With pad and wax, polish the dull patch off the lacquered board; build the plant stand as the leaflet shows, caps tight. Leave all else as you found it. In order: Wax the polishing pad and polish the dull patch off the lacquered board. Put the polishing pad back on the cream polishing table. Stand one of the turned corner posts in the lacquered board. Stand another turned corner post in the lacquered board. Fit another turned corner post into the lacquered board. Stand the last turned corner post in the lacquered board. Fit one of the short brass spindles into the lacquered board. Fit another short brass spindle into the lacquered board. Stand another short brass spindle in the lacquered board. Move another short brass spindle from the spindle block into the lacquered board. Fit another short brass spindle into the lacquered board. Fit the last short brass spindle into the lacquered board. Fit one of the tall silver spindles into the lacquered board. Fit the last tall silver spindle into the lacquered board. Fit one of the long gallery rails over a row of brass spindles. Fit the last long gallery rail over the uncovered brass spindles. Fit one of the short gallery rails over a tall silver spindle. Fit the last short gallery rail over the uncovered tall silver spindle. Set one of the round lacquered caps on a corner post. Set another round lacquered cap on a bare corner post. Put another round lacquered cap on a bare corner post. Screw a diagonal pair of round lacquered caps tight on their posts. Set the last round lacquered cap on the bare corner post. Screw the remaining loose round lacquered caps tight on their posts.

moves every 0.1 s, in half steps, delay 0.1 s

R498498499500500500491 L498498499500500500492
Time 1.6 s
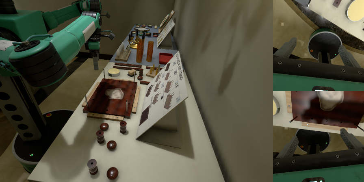C535 R453585427501600500520500402110e442543336 L433577518501600500519500402110e386536596

R501494484500508500500 L511502491500496500500
R508488458500518500489 L534508480500488500485
R516488436500526500500 L554518468500482500500
R518490424500532500489 L567526460500478500489
R519492420500534500500 L572534457500476500500
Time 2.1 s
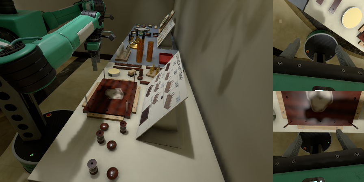C535 R456583417500600500505500400080e437544329 L442580513500600500529500404083e392536592

R518494417500534500489 L576536459501476498490
R517496419500534500500e448506448 L576538459501476498500
R518496417498534499492 L576540459501476498490
R521496414498534499500 L576540459499476497500e551512446
R522498412500534500500 L576540459499476497500
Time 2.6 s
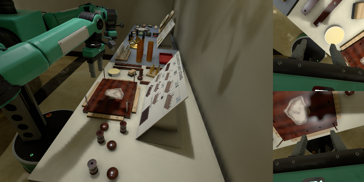C535 R462582394500600500472500404060e423546314 L463591502500600500550500413061e408539578

R521500410501534498500 L574540458499478497500
R521500408499534497500 L573542460501480498500
R521500410498528499500 L575542460500480500500
R521502416498524499500 L575542460498482499500
R519506428498518499500 L570542463499484497500
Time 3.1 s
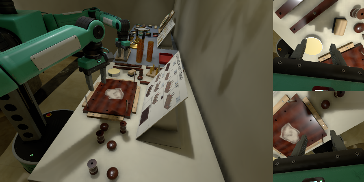C535 R468583369501600500445500416060e408551303 L485602491499600500567501425061e422545560

R513510439 L565540465499488497500e533522429
R507508460500502500500 L557538471499492497500
R501502484 L544534477
L528522486
L511508498501500498500
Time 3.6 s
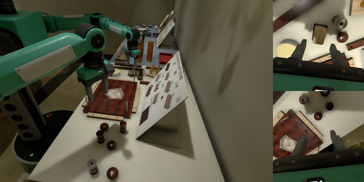C535 R471585357500600500440500420060e401553299 L500613482500600500572500431061e430551543

hold
R497498503
L497498501
hold
hold
R497494503 L495496502
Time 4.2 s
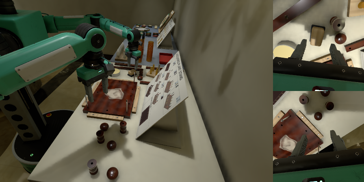C535 R471585358500600500440500420060e401553299 L501614482500600500572500431061e430552541

hold
R497496503
hold
hold
L499504508
L499510516
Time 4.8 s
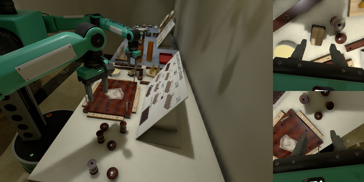C535 R471585358500600500440500420060e401553299 L501614482501600500572500431061e430552542

L497524514
L498536506
L498544499
R497498501 L498542499
L497530501
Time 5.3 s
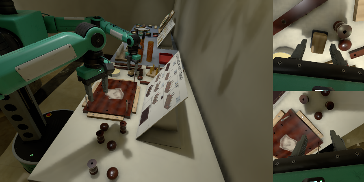C535 R471585358500600500440500420060e401553299 L501623484500600500572500431061e430557543

L497520501
L497508501
hold
hold
L497498501500500500460
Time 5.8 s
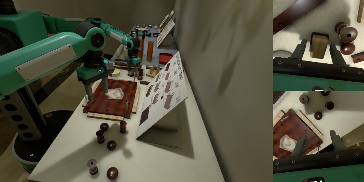C535 R471585358500600500440500420060e401553299 L501627484500600500572500431061e430560542

L497498501500500500460
L497498501500500500460e503494492
L497498501498500499490
L497494501498500499490
L489476502500500500490
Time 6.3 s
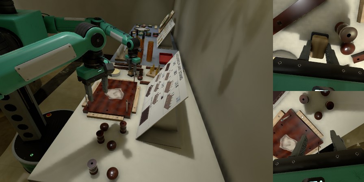C535 R471585358500600500440500420060e401552299 L501627484501600500572499431035e430559542

L476456502
L453452503
L432460502
L418470503e478478550
L412480503e477478549
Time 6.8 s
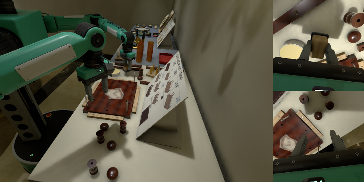C535 R471585358500600500440500420060e401552299 L490617484501600500572499431035e427554550

L415488502
L422494500
L432504502
L446510502
L468508501
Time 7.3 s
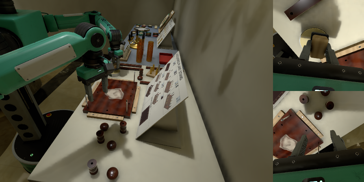C535 R471585358500600500440500420060e401552299 L469616484501600500572499431035e421550562

hold
hold
hold
L498508499
L498516499
